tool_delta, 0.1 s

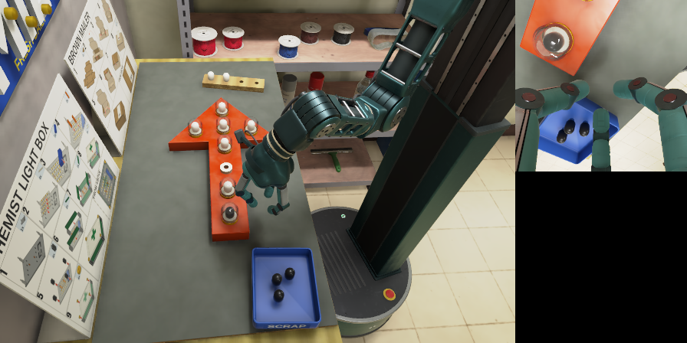R 53 634 468, 0 100 -1, 99 0 16, 29, tips 0 -23 152, 20 12 153, -20 11 153. Base. Camera 751, 4 76 65, 100 -6 0

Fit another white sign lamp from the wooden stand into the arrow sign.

R555498501500501515501t500500500i500500500m500500500 B500500500
